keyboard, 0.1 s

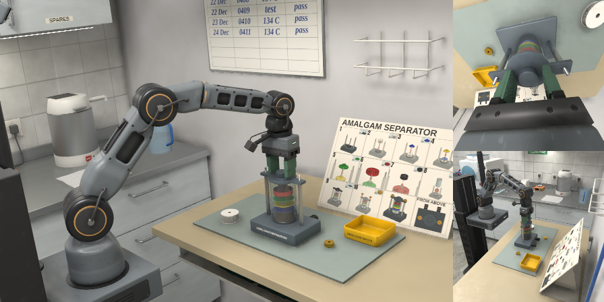R 114 489 1372, 0 100 0, -69 0 72, 48. Base. Camera 690, -3 29 96, 100 9 0

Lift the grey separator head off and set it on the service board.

> f1 s1
